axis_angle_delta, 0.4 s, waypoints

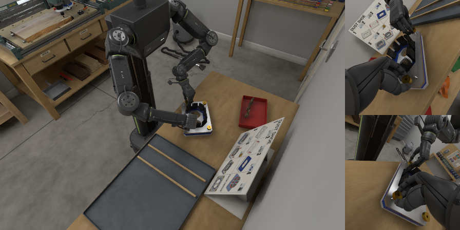R 452 -174 917, 0 0 -100, -52 86 0, 15, tips 13 24 104, 21 53 106, 6 50 105, -8 36 47, -19 35 43. L 340 -7 907, 0 0 -100, -95 32 0, 15, tips 14 -25 104, 20 -55 106, 5 -51 105, -9 -36 47, -18 -35 43. Base. Camera 831 -752 1873, -40 48 -78, 80 59 -5

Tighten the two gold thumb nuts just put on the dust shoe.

right position: 0.0 0.0 0.2; gripper: 0.0; thumb: 0.2 1.9 -0.7; index: -0.3 -1.2 -0.4; middle: 0.0 -0.6 -0.3; ring: 0.0 0.0 0.0; little: 0.0 0.0 0.0
left position: 0.0 0.0 -0.1; rotation: 0.05 0.99 -0.12 0.2; gripper: 0.0; thumb: 0.2 -1.9 -0.7; index: -0.2 1.4 -0.4; middle: 0.0 0.4 -0.2; ring: 0.0 0.0 0.0; little: 0.0 0.0 0.0
base: 0.0 0.0 0.0
